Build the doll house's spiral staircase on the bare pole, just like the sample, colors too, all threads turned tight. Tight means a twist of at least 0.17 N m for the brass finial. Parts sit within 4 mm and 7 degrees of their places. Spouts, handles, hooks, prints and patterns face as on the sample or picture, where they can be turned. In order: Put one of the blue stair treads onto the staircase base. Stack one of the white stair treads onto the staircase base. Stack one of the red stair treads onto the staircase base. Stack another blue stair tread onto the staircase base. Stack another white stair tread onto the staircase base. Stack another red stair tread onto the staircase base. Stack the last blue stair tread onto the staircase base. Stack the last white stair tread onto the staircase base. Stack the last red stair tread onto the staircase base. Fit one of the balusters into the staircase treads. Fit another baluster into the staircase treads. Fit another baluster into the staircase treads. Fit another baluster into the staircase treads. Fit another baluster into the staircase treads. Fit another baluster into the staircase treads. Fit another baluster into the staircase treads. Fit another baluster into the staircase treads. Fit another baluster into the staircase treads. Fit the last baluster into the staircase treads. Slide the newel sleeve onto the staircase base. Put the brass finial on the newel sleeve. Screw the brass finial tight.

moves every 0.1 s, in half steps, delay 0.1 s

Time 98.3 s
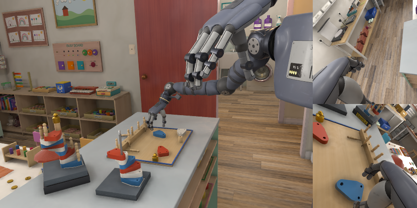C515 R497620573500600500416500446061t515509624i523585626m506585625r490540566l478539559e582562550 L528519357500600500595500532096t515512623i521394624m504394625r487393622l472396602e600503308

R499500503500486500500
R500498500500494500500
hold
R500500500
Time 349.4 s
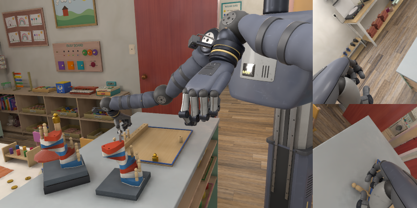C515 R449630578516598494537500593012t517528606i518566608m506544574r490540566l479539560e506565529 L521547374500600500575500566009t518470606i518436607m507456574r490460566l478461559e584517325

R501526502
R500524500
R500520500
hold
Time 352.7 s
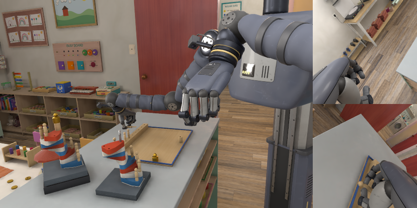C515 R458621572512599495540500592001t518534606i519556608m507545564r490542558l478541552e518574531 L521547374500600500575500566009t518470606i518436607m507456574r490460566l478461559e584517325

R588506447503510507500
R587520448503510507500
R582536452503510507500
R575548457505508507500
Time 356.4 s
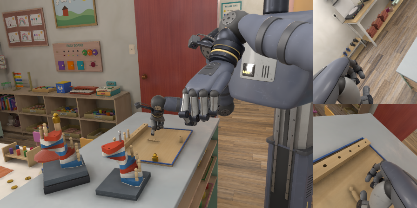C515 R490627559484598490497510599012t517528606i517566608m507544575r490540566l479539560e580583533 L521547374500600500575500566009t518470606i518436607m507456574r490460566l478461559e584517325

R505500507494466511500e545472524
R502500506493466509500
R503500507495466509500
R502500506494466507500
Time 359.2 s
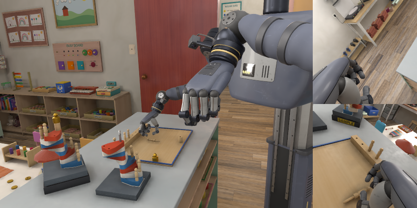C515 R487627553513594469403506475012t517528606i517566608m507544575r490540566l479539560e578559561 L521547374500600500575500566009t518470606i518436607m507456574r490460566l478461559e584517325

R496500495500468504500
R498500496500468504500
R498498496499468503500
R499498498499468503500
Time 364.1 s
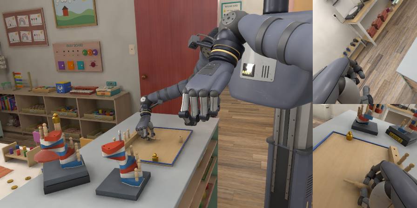C515 R488632554531593482450500414001t518534606i519556608m507544565r490541559l479541553e551559563 L521547374500600500575500566009t518470606i518436607m507456574r490460566l478461559e584517325

R493450505509498516500m500500502
R490432507512498523500
R489424509515500526500
R489428509516500528500
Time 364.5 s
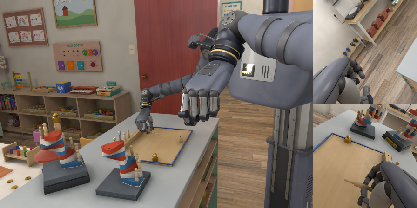C515 R485619556518598490450500413001t518534606i519556608m507544567r490542560l478541554e561553568 L521547374500600500575500566009t518470606i518436607m507456574r490460566l478461559e584517325

R487446510517498530500
R485466511517498530500
R485484511517498530500
R487496510515498531500
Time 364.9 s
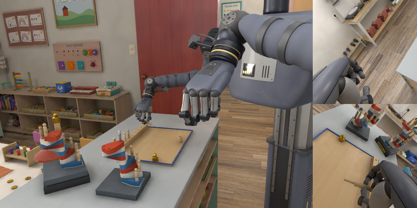C515 R482609558496600503451500413001t518534606i519556608m507544568r490542560l478541554e570553567 L521547374500600500575500566009t518470606i518436607m507456574r490460566l478461559e584517325

R487502510515498531500l501500501
R486502508517500530500r500500501e531514485
R486502508517500530500
R487502510517498530500
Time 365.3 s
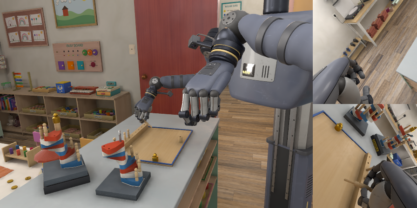C515 R478609561477596513452500412001t518534606i519556608m507544568r490542560l479540554e575556564 L521547374500600500575500566009t518470606i518436607m507456574r490460566l478461559e584517325

R485502511515498531500
R485502511515498531500
R487504510517498530500
R487504510517500530500
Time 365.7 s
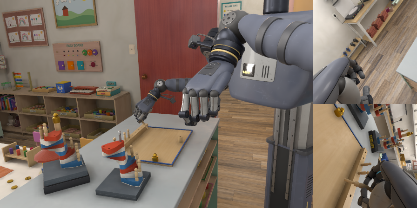C515 R474609563456587523453500412001t518534606i519556608m507544568r490542561l479540555e581561559 L521547374500600500575500566009t518470606i518436607m507456574r490460566l478461559e584517325

R485504511515500531500
R485504511515498531500
R485504511515498531500
R486504513515500531500
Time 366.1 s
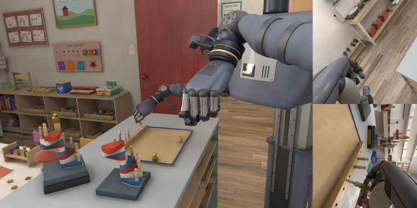C515 R470609566436569533454500411001t518534606i519556608m507544568r490542561l479540555e585569550 L521547374500600500575500566009t518470606i518436607m507456574r490460566l478461559e584517325

R486504513518500532500
R485504511518498532500
R484504509514498529500
R486504508513498525500
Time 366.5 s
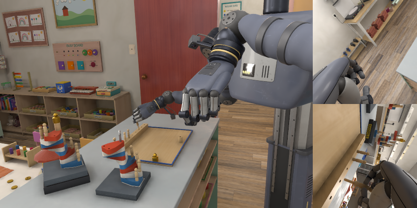C515 R466610569422548540454500411001t518534606i519556608m507544568r490542561l479540555e584577540 L521547374500600500575500566009t518470606i518436607m507456574r490460566l478461559e584517325

R490504507510498519500
R493502505507500512500
R497500503
R500500500501500502500
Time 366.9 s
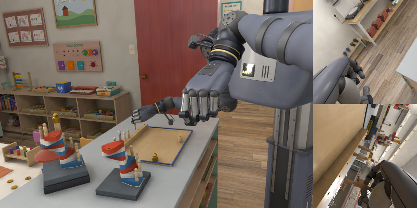C515 R464610570417536542455500411001t518534606i519556608m507544568r490542561l479540555e582581535 L521547374500600500575500566009t518470606i518436607m507456574r490460566l478461559e584517325

hold
R500500500
hold
R501504497
R504510494
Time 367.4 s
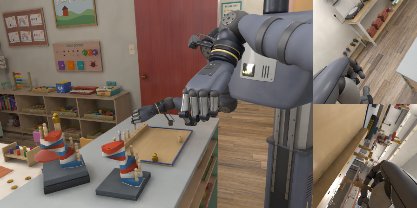C515 R464610570417535542455500411001t518534606i519556608m507544568r490542561l479540555e582581535 L521547374500600500575500566009t518470606i518436607m507456574r490460566l478461559e584517325

R505514496
R502512499
hold
hold
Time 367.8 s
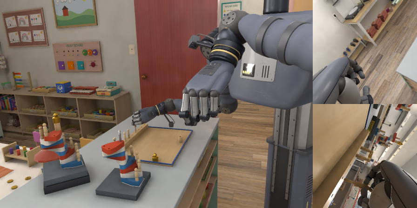C515 R464612570416535542455500411001t518534606i519556608m507544568r490542561l479540555e581582533 L521547374500600500575500566009t518470606i518436607m507456574r490460566l478461559e584517325

R500502500
hold
hold
R499500498
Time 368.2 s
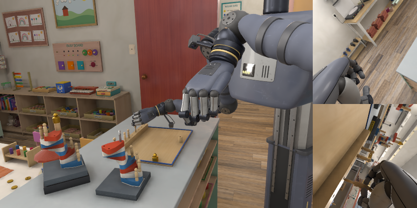C515 R464613570416535542455500411001t518534606i519556608m507544568r490542561l479540555e581582533 L521547374500600500575500566009t518470606i518436607m507456574r490460566l478461559e584517325

R499502498
R499506498
R500510500
R500516500
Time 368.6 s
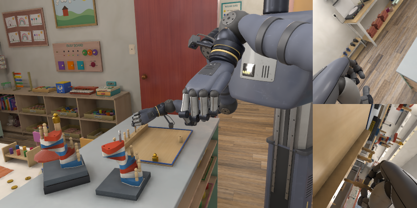C515 R464613570416535542455500411001t518534606i519556608m507544568r490542561l479540555e581582533 L521547374500600500575500566009t518470606i518436607m507456574r490460566l478461559e584517325

R500520500
R502522499
R502518499
R500510500
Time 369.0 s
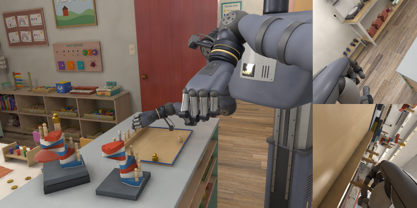C515 R464618569416535542455500411001t518534606i519556608m507544568r490542561l479540555e579584531 L521547374500600500575500566009t518470606i518436607m507456574r490460566l478461559e584517325

hold
hold
hold
R500502500i500499500
R500504500t499500500i500499500
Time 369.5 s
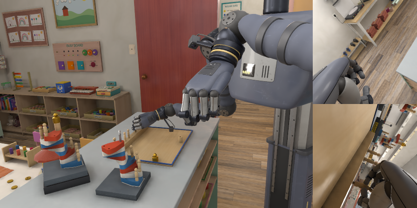C515 R464618569417535542455500411001t518534606i519556608m507544568r490542561l479540555e579584531 L521547374500600500575500566009t518470606i518436607m507456574r490460566l478461559e584517325

R500504500t500498500i500501500
Rt500496501i500503500
Rt501496500i500504499
Rt500493501i499509499m500500502r500500501l500500501
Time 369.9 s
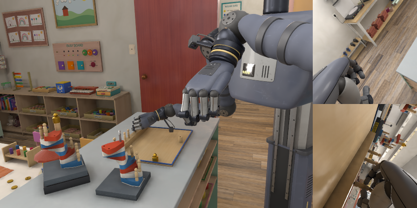C515 R464619569416535542455500411005t518531607i518558608m507544568r490542561l479540555e579584530 L521547374500600500575500566009t518470606i518436607m507456574r490460566l478461559e584517325

Rt500496500m500500504r500499503l500500502
Rm500500505r500498503
Rt499500499r500499503l500500502
Rm499500503
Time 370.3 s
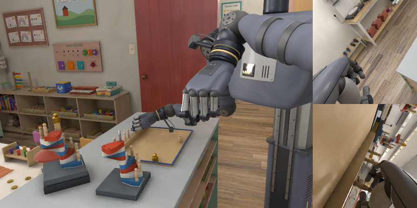C515 R464619569416535542455500411014t518526607i517566607m507544573r490540564l479540557e579584530 L521547374500600500575500566009t518470606i518436607m507456574r490460566l478461559e584517325

Rr500500502l500500502
R500496500m500500501l500499501
R500490500
R500480500l500499501
R500468500
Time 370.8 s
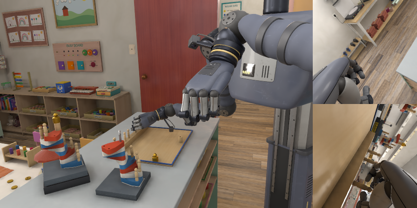C515 R464618569417536542455500411014t517527606i517567607m506544574r490540566l478540559e579584531 L521547374500600500575500566009t518470606i518436607m507456574r490460566l478461559e584517325

R500458500499500498500e517482525
R501450502495500489500
R501446502490500481500
R498454501488500477500
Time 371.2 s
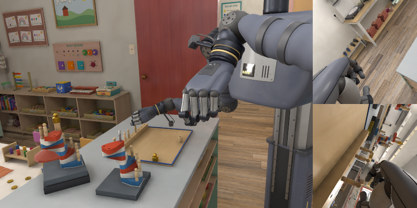C515 R464610570418539542455500411014t517527606i517567607m506544574r490540566l478539559e583580537 L521547374500600500575500566009t518470606i518436607m507456574r490460566l478461559e584517325

R497466499488500477500
R497482499492500486500
R500494500
hold
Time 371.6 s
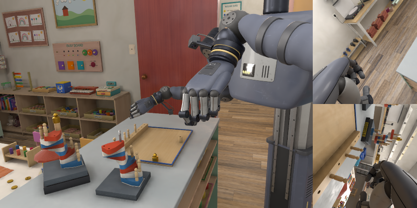C515 R464603570425554538455500411014t517527606i517567607m506544574r490540566l478539559e583571548 L521547374500600500575500566009t518470606i518436607m507456574r490460566l478461559e584517325

R500498500500500500500
hold
R500500500
hold
hold
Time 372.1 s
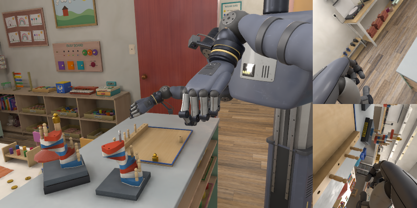C515 R464603569425554538455500411014t517527606i517567607m506544574r490540566l478539559e583571548 L521547374500600500575500566009t518470606i518436607m507456574r490460566l478461559e584517325

Rt500500502i500502503m500500501
Rt501494509i499509511m499501512
Rt500481517i501524517m498509532
Rt499469515i503532513m499537546
Rt498469507i506527505m501559537
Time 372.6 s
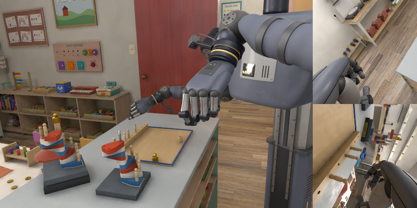C515 R464603569425554538455500411036t518515620i517585623m505547597r490540566l478539559e583571548 L521547374500600500575500566009t518470606i518436607m507456574r490460566l478461559e584517325

Ri506514500m502546518
Rt499491499i504505499m502528502
Rt499496499m500511499
hold
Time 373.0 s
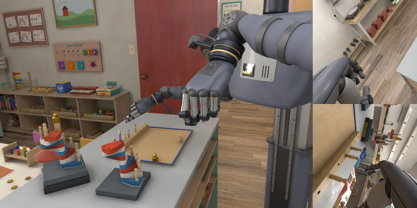C515 R464603569425554538455500411096t516489623i524605625m507602625r490540566l478539559e583571548 L521547374500600500575500566009t518470606i518436607m507456574r490460566l478461559e584517325

hold
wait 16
R500500500498500496500
R500498500496502491500
R500498500492504486500
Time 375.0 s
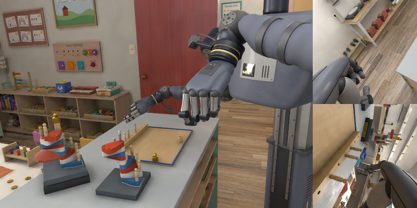C515 R464603569425555538455500411096t515488623i524604625m506606625r490540566l478539559e583571549 L521547374500600500575500566009t518470606i518436607m507456574r490460566l478461559e584517325

R500496500489506479500t500510502i500496501m500495501
R500496500486508473500t500518502i500488501m500487501
R500496500484508472500
R499496503484508472500t500512500m500489500
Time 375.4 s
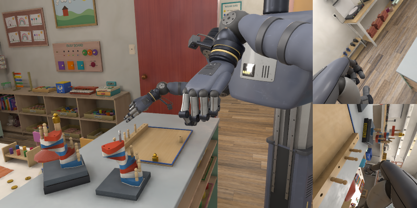C515 R465603569436568536451500413088t515496624i524598627m506600626r490540566l478539559e581565555 L521547374500600500575500566009t518470606i518436607m507456574r490460566l478461559e584517325

R499496503484510472500t500510500i500494499m500489500
R498496501482510473500t500513499i500491499m500489499
R501498502482508473500t500513500i500490500m500488500
R501498502482508473500t500510500i500489500m500488500
